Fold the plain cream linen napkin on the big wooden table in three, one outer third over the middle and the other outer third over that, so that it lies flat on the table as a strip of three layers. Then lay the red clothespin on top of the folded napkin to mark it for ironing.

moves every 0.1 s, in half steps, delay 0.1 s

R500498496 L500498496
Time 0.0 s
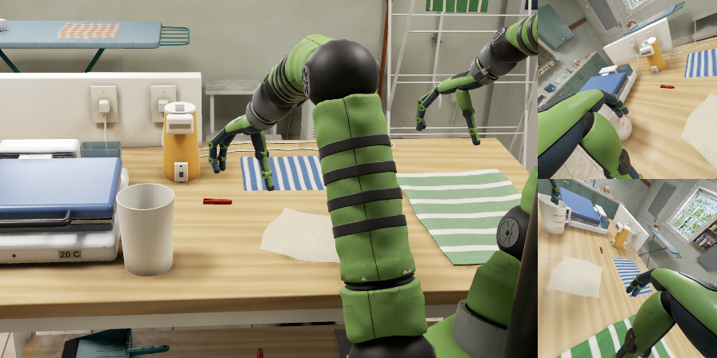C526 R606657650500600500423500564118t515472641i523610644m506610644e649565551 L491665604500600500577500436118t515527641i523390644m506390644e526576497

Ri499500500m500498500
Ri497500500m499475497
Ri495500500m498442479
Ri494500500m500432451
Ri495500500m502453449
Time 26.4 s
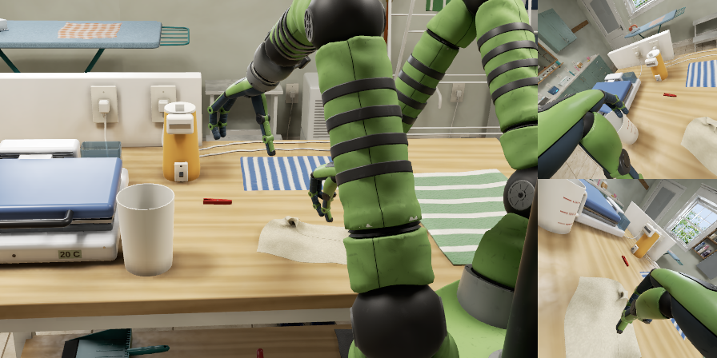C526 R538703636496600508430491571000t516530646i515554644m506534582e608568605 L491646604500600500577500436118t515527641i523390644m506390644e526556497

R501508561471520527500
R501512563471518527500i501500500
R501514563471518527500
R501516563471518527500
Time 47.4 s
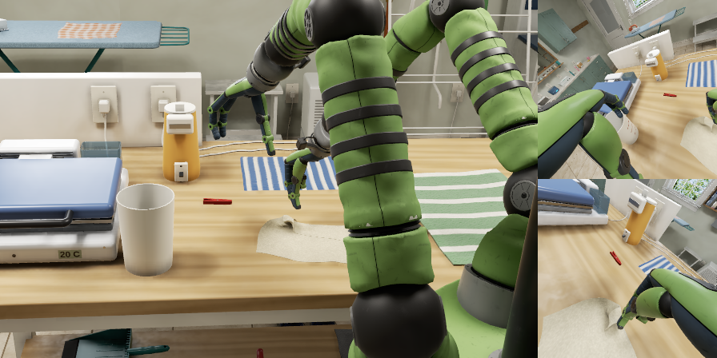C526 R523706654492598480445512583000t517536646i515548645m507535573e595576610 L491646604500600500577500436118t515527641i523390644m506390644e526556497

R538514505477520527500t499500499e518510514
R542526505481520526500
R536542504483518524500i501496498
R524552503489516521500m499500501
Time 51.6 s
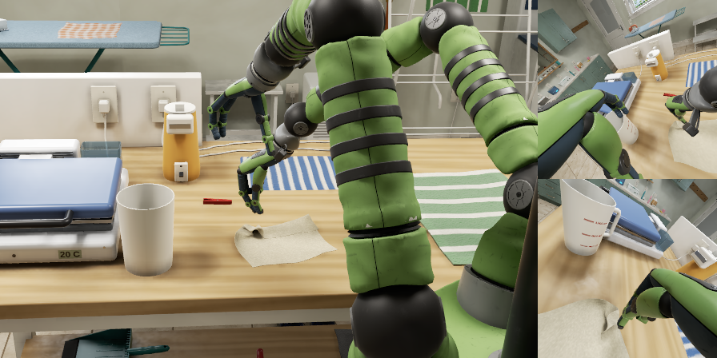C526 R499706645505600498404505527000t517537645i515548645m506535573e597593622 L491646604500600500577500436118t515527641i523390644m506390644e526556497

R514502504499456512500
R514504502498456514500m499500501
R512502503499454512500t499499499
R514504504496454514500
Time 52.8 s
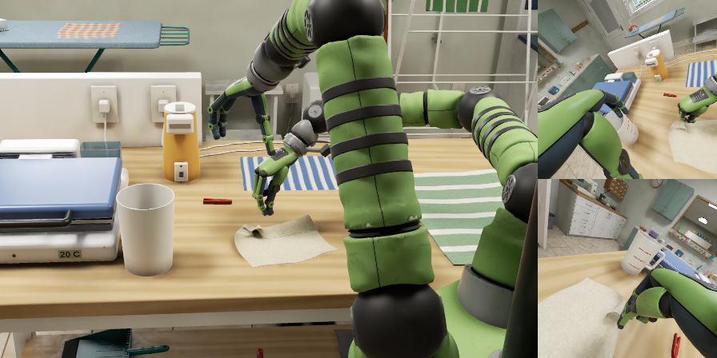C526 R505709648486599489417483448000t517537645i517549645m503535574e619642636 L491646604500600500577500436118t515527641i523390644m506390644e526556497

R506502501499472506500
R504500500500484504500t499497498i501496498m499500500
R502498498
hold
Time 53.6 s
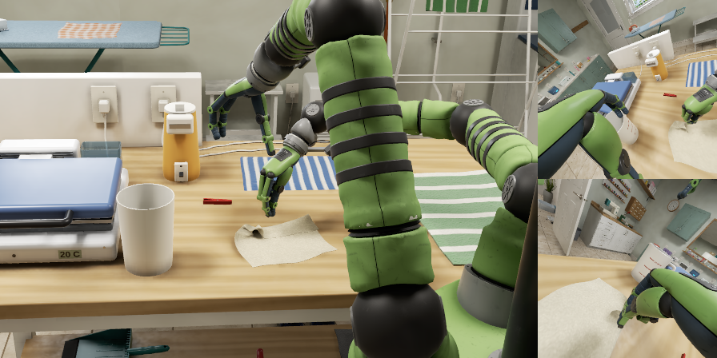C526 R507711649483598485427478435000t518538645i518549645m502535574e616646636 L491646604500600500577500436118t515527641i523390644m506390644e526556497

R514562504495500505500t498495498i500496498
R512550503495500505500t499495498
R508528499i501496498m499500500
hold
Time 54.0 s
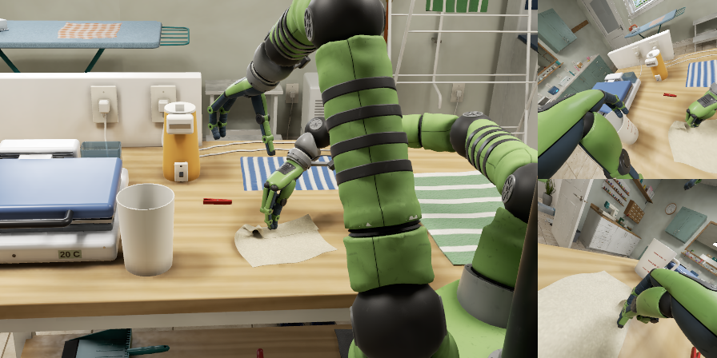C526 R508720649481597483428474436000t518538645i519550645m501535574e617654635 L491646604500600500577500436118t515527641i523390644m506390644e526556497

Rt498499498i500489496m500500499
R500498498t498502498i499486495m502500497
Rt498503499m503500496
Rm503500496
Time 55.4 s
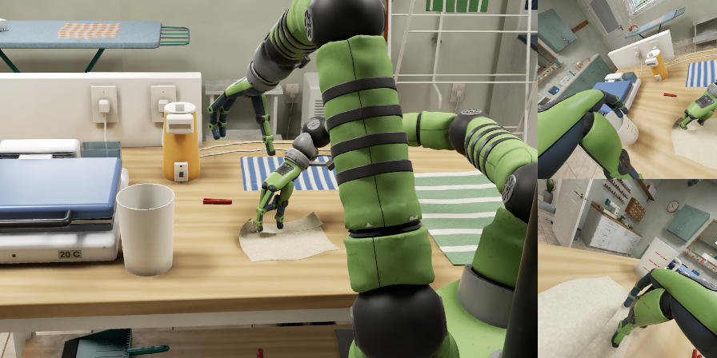C526 R507718648485598487427480435051t515495645i515588645m506533578e615650636 L491646603500600500577500436118t515527641i523390644m506390644e526556497

R497512492505500493500t500478493m500500502
R495508491505500495500t500486495
R495502489t500495498
R495498491504500498500t500501500
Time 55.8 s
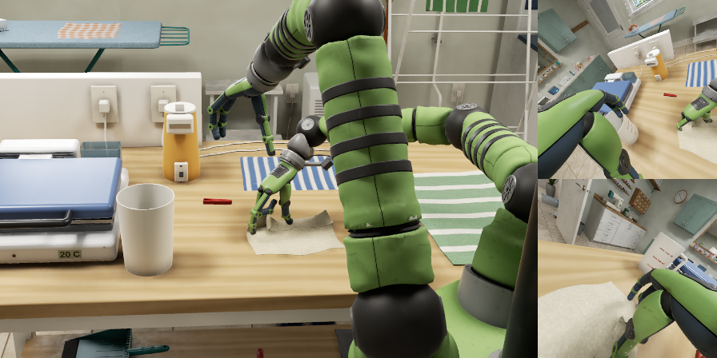C526 R506720648489599490426486434075t515473638i515595644m506533580e613647636 L491646604500600500577500436118t515527641i523390644m506390644e526556497

R495500491502500498500t500507501
R493502489502500496500t500506499
R493500489502500496500t500506500
R493500489504500497500t500510501
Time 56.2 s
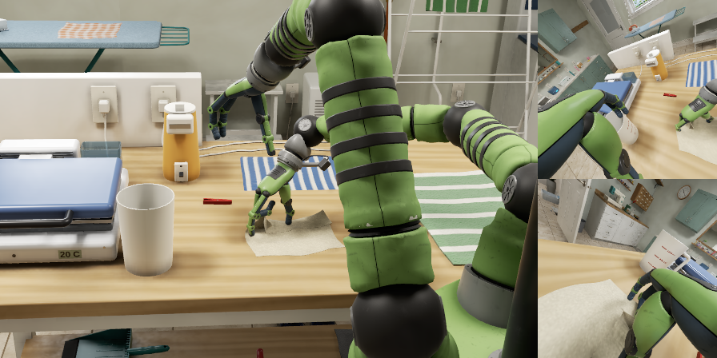C526 R505720647491599492426488434071t515478639i515595644m506533580e612646636 L491646604500600500577500436118t515527641i523390644m506390644e526556497

R493500491504500497500t500505502
R493502493
R493502491502500496500t500504501
R495504491t500509501
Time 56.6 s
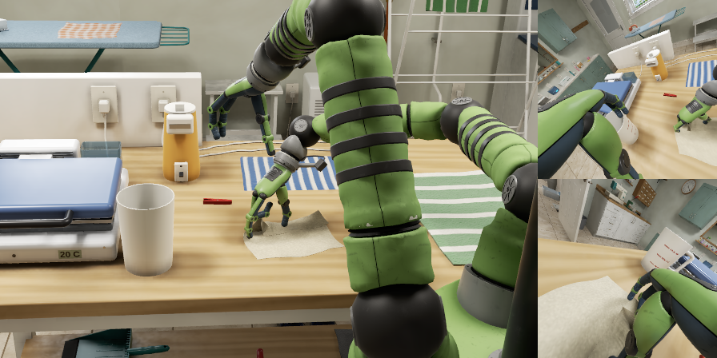C526 R504720646494600495425492434066t515483641i515595644m506533580e610644636 L491646604500600500577500436118t515527641i523390644m506390644e526556497

R493502491502500498500t501513501
R495502491502500498500t500506500
R493502491t500501498
R495502491502500498500t499497502i500499500
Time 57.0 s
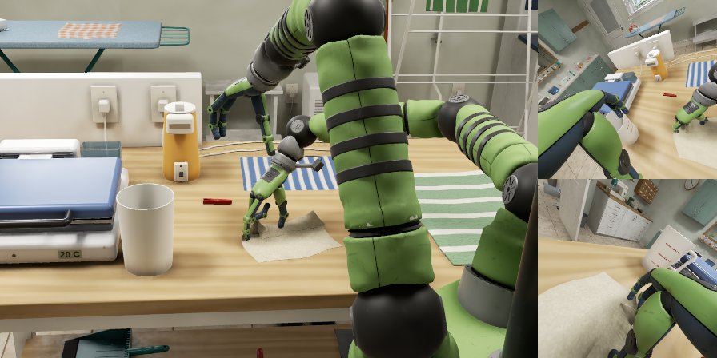C526 R503721645496600497425495434058t515491640i515595644m506533580e608643636 L491646604500600500577500436118t515527641i523390644m506390644e526556497

R495502491t500499506i501495500m500500499
R497506494502500498500t500505502i500491500m501500496
R495506493t500507502
R495504491t501507500m500500496
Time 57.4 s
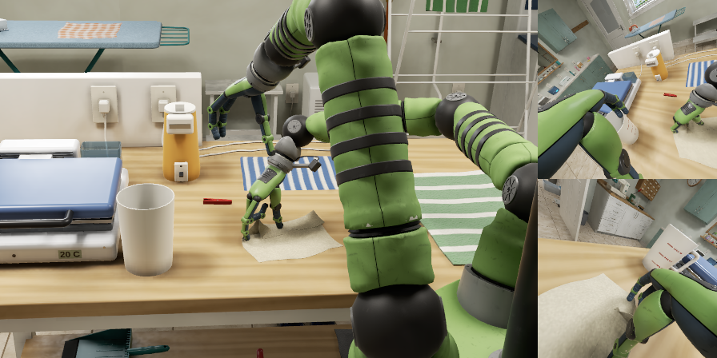C526 R502720644497600498425497434058t515487644i515588644m507533578e607641635 L491646604500600500577500436118t515527641i523390644m506390644e526556497

R493502489m500500496
R493504489500500500500t500506499m500500496
R493504489t500504500i500501500m500501498
R495504491m500501501
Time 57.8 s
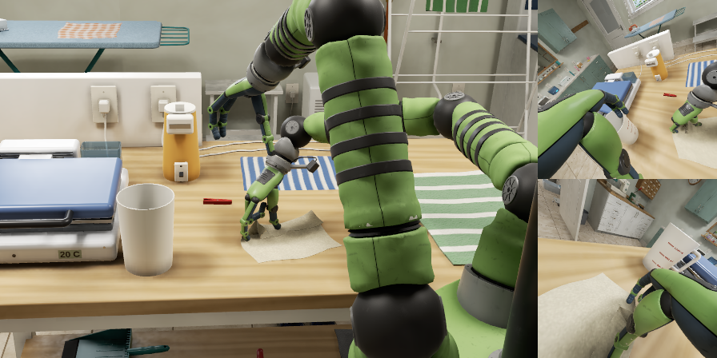C526 R501721643498600499425497434054t515490643i515586644m507533573e606641635 L491646604500600500577500436118t515527641i523390644m506390644e526556497

R495502491m500500503
R495502491500500500500m500500503
R495504491m500500503
R495504491
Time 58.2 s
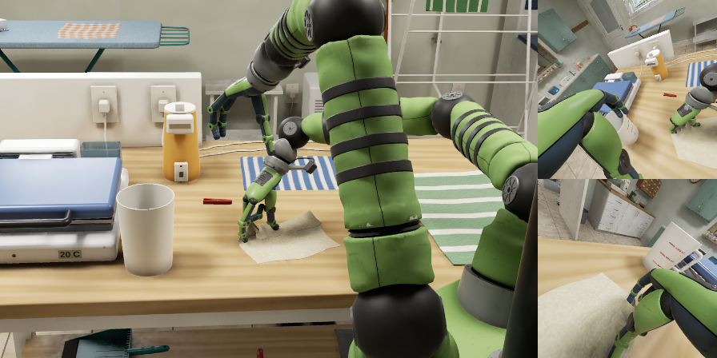C526 R500721642498600499425498434055t514490643i515586644m507534576e605641635 L491646604500600500577500436118t515527641i523390644m506390644e526556497

R495504491m500500502
R495504491500500500500
Rm500500502
hold
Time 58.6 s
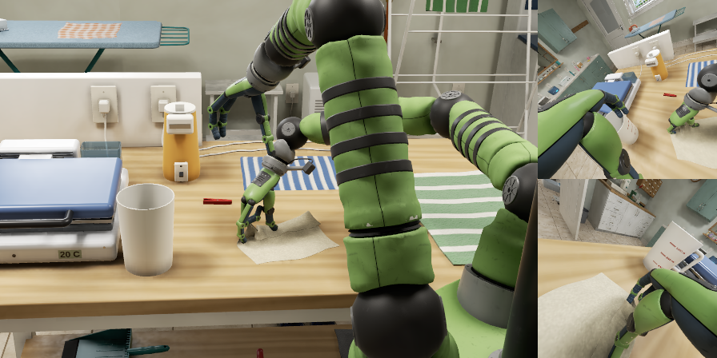C526 R499721641499600500425499434055t514490643i515586644m507534578e604640635 L491646604500600500577500436118t515527641i523390644m506390644e526556497

hold
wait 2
R500478496
R500454496t501506502i501498500
R506434503498504502500t501509502i501494499m500500496
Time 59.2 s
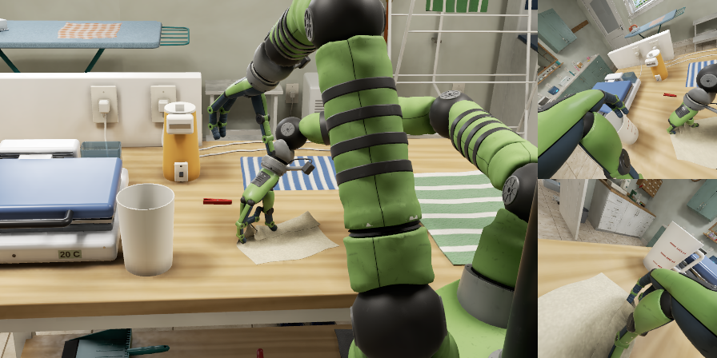C526 R499720641499600499425499434053t515492644i515586644m507534579e604639635 L491646604500600500577500436118t515527641i523390644m506390644e526556497

R517436512498510504500t500508502i500492500
R533458526495522505500t500499499i500499500m500500503
R544482538495532509500t500502500i500496501
R547496542493536509500t500507500i500495500
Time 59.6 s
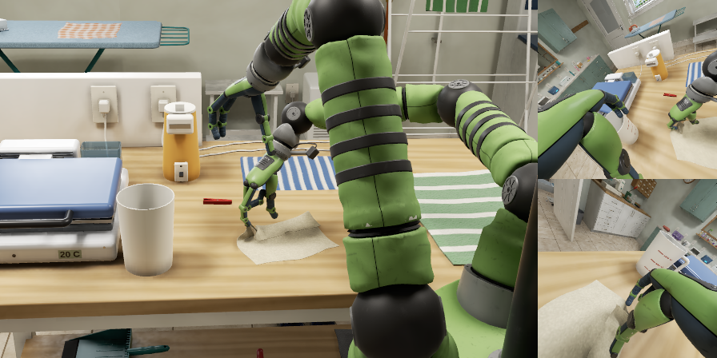C526 R502710644496600498420496441045t515498645i515581643m507534579e613633636 L491646604500600500577500436118t515527641i523390644m506390644e526556497

R542500537495532509500t500511501i500495500m500500501e564512504
R525498523495520505500t500505501i500496500e540512501
Ri500499500e518510500
Rt499503501i500496500m500499498
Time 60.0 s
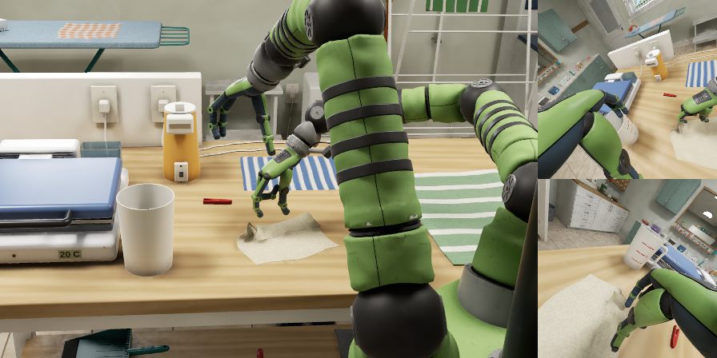C526 R509710650491599495411490456034t516505646i515575644m507535581e621634636 L491646604500600500577500436118t515527641i523390644m506390644e526556497

Rt499502500i500499500m500499500
Ri500498500
R500502498i500501500m500499501
R498522498502500496500t499502500i500498500m500499500
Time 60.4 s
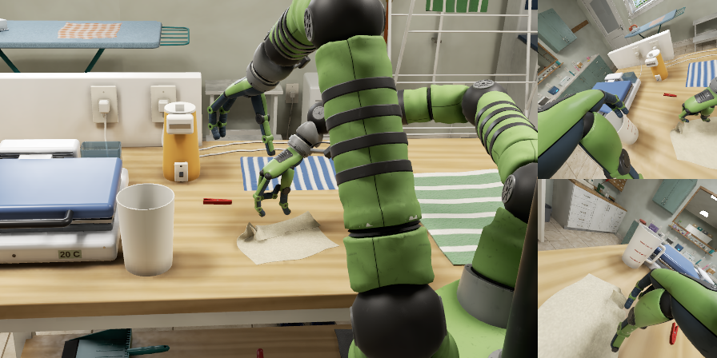C526 R509711651491599495411490456033t516506646i515573644m506535580e621634636 L491646604500600500577500436118t515527641i523390644m506390644e526556497

R498544500505500491500t499504501i500497500m500499497
R496552500507500489500t499501500i499499500m500499500
R496546500505502491500t499502500i499502500m500499501
R498528498505502495500i500503500
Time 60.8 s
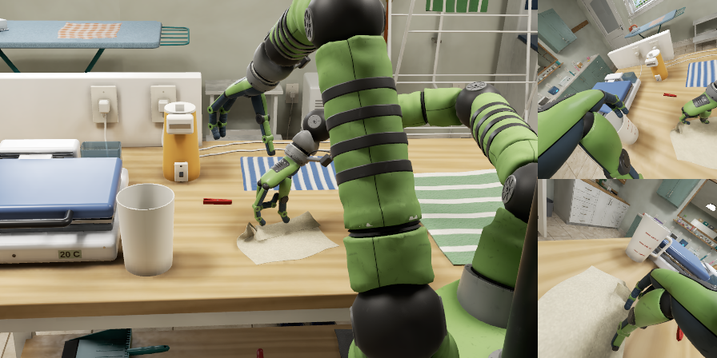C526 R508719651496600498410496456031t515507646i515571644m506535580e617636636 L491646604500600500577500436118t515527641i523390644m506390644e526556497

hold
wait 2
Rt499502500
Rt499499500i500503500
R498500496t499493499i500510500
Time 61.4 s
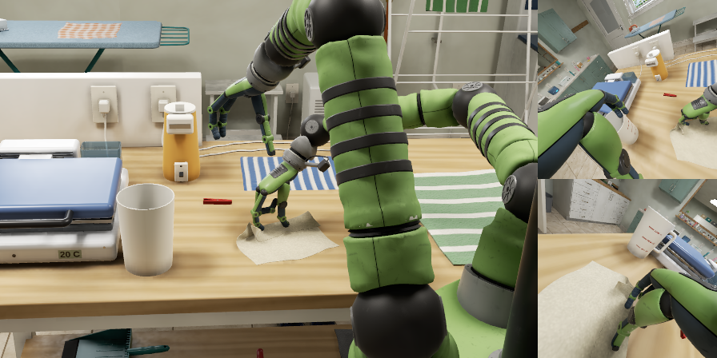C526 R508720651497600499410497457033t515507646i515574644m506535580e616635636 L491646604500600500577500436118t515527641i523390644m506390644e526556497

R497502496t499486498i500517500
R495504495t499479496i500524500
R495502495t499475497i500528498
R495500495t501478496i501526497
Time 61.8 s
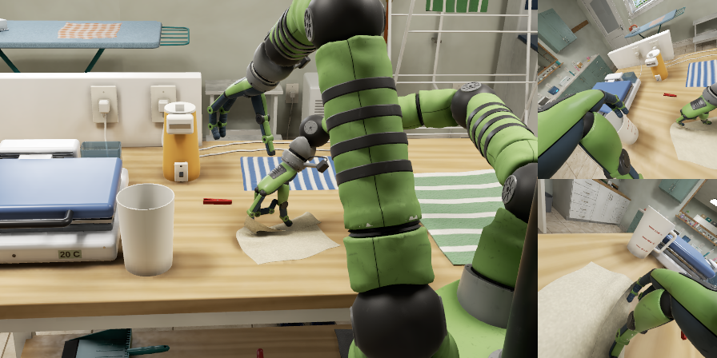C526 R507721651498600499410497457064t514487643i515598643m506534581e615636636 L491646604500600500577500436118t515527641i523390644m506390644e526556497

R497500494t502481495i500516499
R495502493t502487494i500504501
R495500493t500496499
R493500495t500502501i500497501
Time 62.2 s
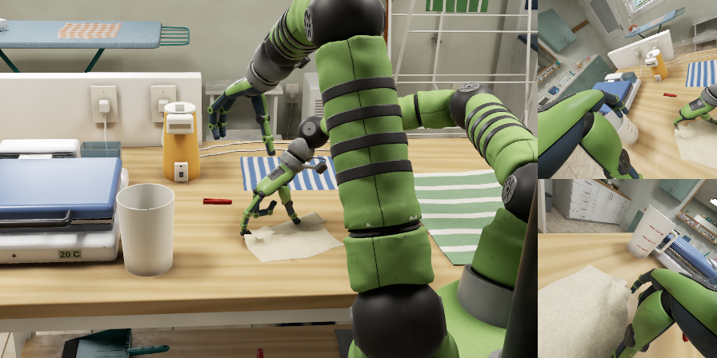C526 R506721650497600499410497457088t516470639i515612643m506534581e615636636 L491646604500600500577500436118t515527641i523390644m506390644e526556497

R495500495t499503502i500498501
R495502495
R495504493t499502501
R495504493t500503501
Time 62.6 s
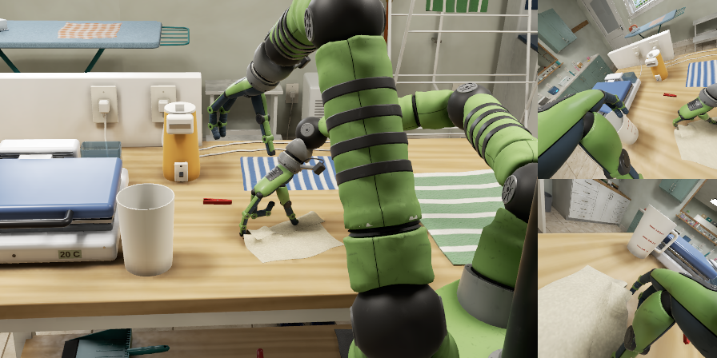C526 R505722650498600499410498457088t515469639i515610644m506534581e613636636 L491646604500600500577500436118t515527641i523390644m506390644e526556497

R495502493t500504502
R495502495t500505502
R493502493t500506502
R493504493t500506502
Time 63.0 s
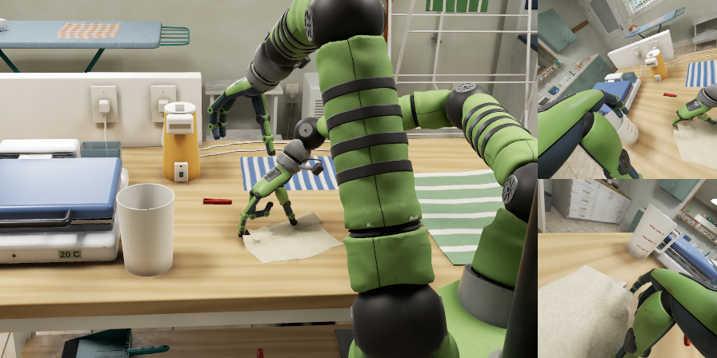C526 R504722650498600500410498457086t515471640i515610644m506534581e612636636 L491646604500600500577500436118t515527641i523390644m506390644e526556497

R493502493498500502500t500505502
R493502493t500504502
R493502493
R493502493
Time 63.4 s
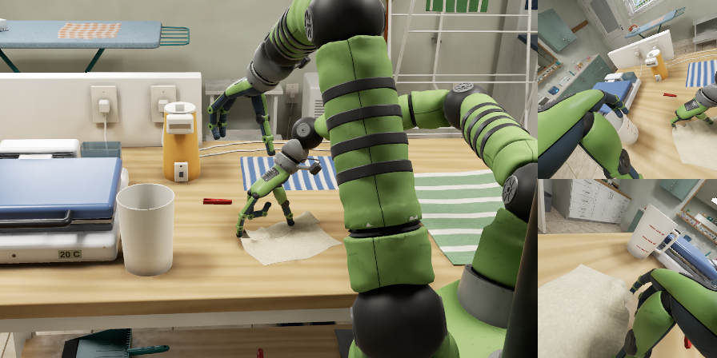C526 R503721649498600499410498456085t515472641i515610644m506534581e611636636 L491646604500600500577500436118t515527641i523390644m506390644e526556497

R495502493
R495502493
R495502493
R493502493t501505502
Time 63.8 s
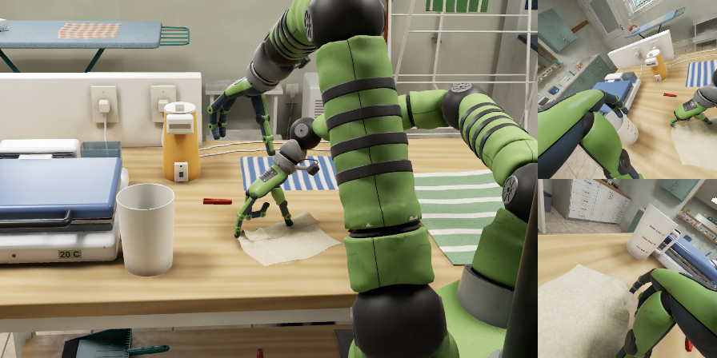C526 R502721648498600499410498456085t515472641i515610644m506534581e610636636 L491646604500600500577500436118t515527641i523390644m506390644e526556497

R493502493
R493502493
R493502493
hold
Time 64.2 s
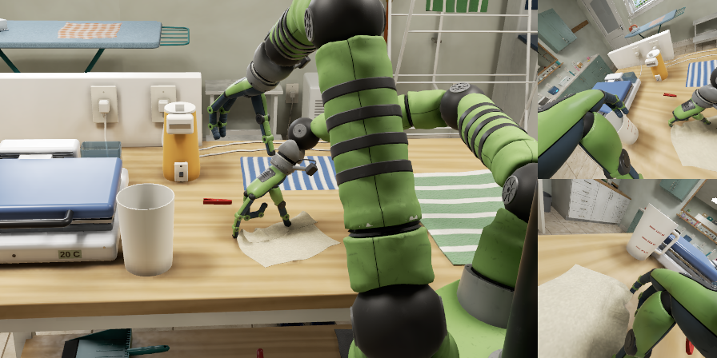C526 R501721648498600499410498457085t515471640i515610644m506534581e609636636 L491646604500600500577500436118t515527641i523390644m506390644e526556497

R495502493
Rt501506502
hold
hold
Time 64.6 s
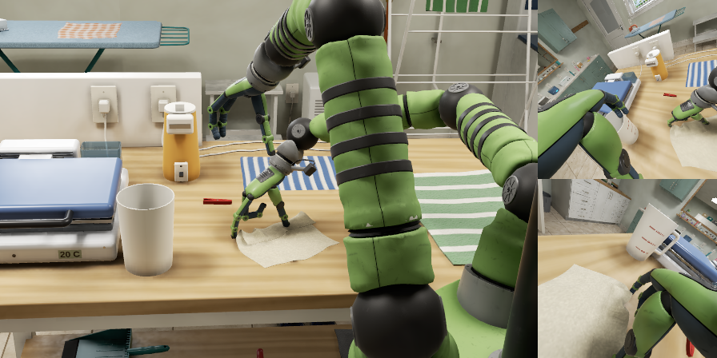C526 R500721648498600499410498457083t515474641i515610644m506534581e609636636 L491646604500600500577500436118t515527641i523390644m506390644e526556497

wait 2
Rt501502501
hold
Rt501503501
hold
R495494493t500511502i500494500
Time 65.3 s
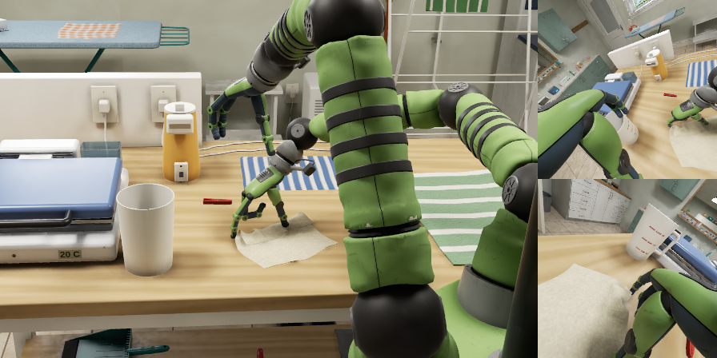C526 R500721648498600499410498457082t516474642i515610644m506534581e609636636 L491646604500600500577500436118t515527641i523390644m506390644e526556497

R485478490t500512504i500489500
R479458491t500513502i500488500
R485440504t500510500i500488500
R494436515i500488500
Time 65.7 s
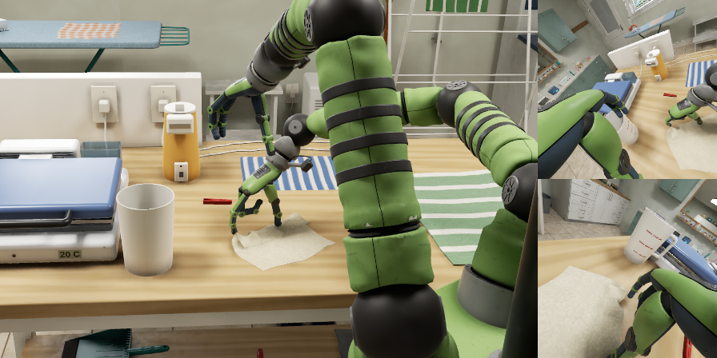C526 R497714648497600499410497457059t516490644i515595644m506534581e607633635 L491646604500600500577500436118t515527641i523390644m506390644e526556497

R502442518t499505499i500490500
R502458514t499499499i499495500
Ri500498500
R500490500t501503498
